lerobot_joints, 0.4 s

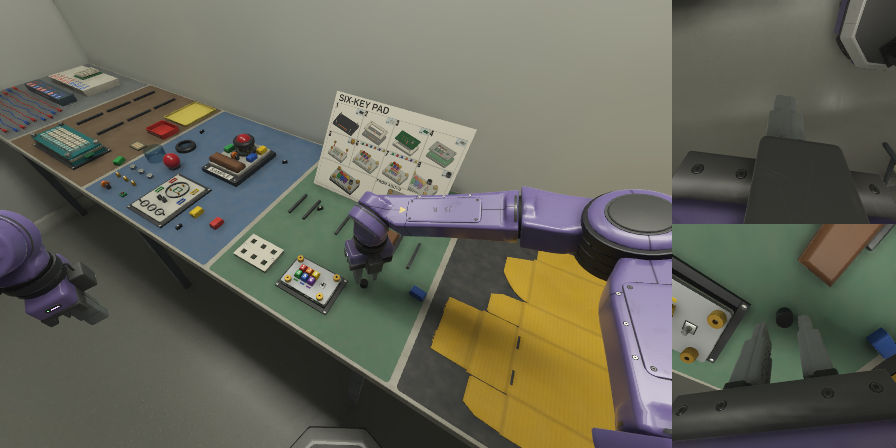R joints 101 24 64 96 76 81 29, 486 -60 50, 0 0 -100, 28 -96 0, 30. L joints 127 111 63 129 -48 -130 18, 331 440 151, 0 0 -100, -77 -64 0, 0. Torso joints 745. Base. Camera 128 2 638, 66 1 -75, 2 -100 0
{"right_j1.pos": 101.0, "right_j2.pos": 23.8, "right_j3.pos": 64.1, "right_j4.pos": 95.9, "right_j5.pos": 75.6, "right_j6.pos": 80.6, "right_j7.pos": 28.9, "right_grip.pos": 32, "left_j1.pos": 126.8, "left_j2.pos": 110.9, "left_j3.pos": 63.0, "left_j4.pos": 128.8, "left_j5.pos": -47.7, "left_j6.pos": -130.2, "left_j7.pos": 17.6, "left_grip.pos": 0, "t1.pos": 744.8, "forward.pos": 0.0, "left.pos": 0.0, "turn_left.pos": 0.0}

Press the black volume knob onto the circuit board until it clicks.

{"right_j1.pos": 98.6, "right_j2.pos": 22.5, "right_j3.pos": 62.3, "right_j4.pos": 94.3, "right_j5.pos": 75.0, "right_j6.pos": 77.3, "right_j7.pos": 16.4, "right_grip.pos": 26, "left_j1.pos": 126.8, "left_j2.pos": 110.9, "left_j3.pos": 63.0, "left_j4.pos": 128.8, "left_j5.pos": -47.7, "left_j6.pos": -130.1, "left_j7.pos": 17.6, "left_grip.pos": 0, "t1.pos": 744.8, "forward.pos": -0.1, "left.pos": 0.0, "turn_left.pos": 0.0}
